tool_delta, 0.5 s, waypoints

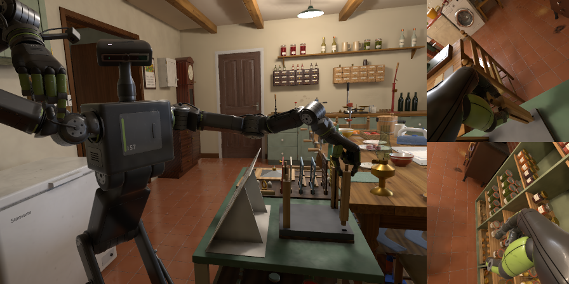R -311 27 562, 0 100 0, 72 0 -69, 22, tips 15 21 124, 15 72 125, 6 43 74, -10 40 66, -21 39 60. L 424 276 908, 0 100 -3, -98 1 22, 9, tips 15 -30 125, 15 -64 126, 7 -44 68, -10 -41 61, -22 -41 55. Base. Camera 514, -1 17 99, 100 4 0

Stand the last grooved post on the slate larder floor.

R500500500500500500500t500500500i500500500m500500500r500500500l500500500 L499499513502503499491t500494499i501506499m500500500r500500500l500500500 B500500500
